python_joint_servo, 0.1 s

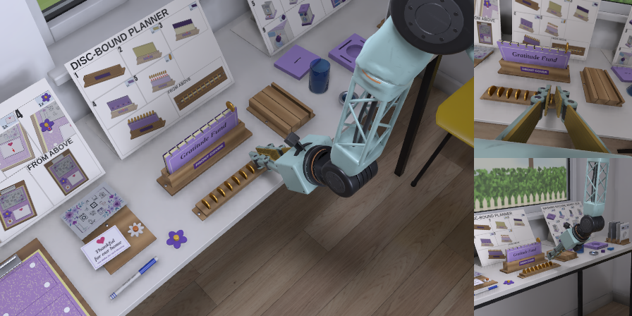R joints -11 64 111 14 -48 -2, 975 130 71, 80 -2 -61, -3 -100 0, 13. Torso joints 242. Camera 374 698 1186, 46 -37 -80, -69 -72 -6
arm.servo_j([-0.200, 1.109, 1.940, 0.244, -0.829, -0.028])
arm.gripper.move(0.013)
torso.move(0.242)

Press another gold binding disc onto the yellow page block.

arm.servo_j([-0.198, 1.139, 1.913, 0.240, -0.833, -0.026])
